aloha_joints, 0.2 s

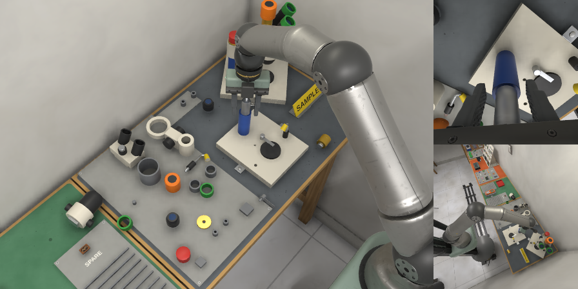R joints 10 45 -11 84 16 63 24, 587 -136 108, -13 16 -98, -77 -64 0, 48. Torso joints 506. Base. Camera 113 512 1118, 37 -42 -83, -74 -67 1
[0.166, 0.782, -0.190, 1.458, 0.275, 1.099, 0.412, 0.44, 0.506, 0.000, 0.000, 0.000]

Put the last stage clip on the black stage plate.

[0.169, 0.765, -0.194, 1.430, 0.269, 1.143, 0.418, 0.44, 0.506, 0.000, 0.000, 0.000]
